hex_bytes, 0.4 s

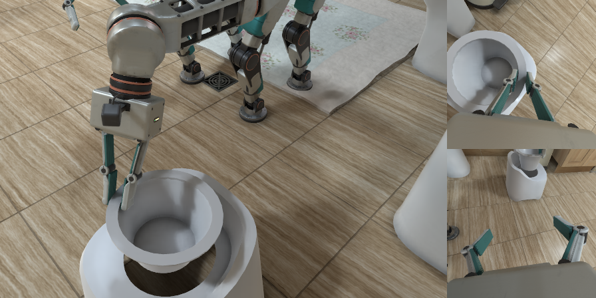R -301 450 945, 28 65 -71, -77 -28 -57, 144. L -177 505 430, -18 90 -39, -95 -6 31, 21. Camera 823, 0 68 74, 100 -1 0

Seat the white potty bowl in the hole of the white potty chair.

8008008008008008000027948018DD82B7EF814FFF
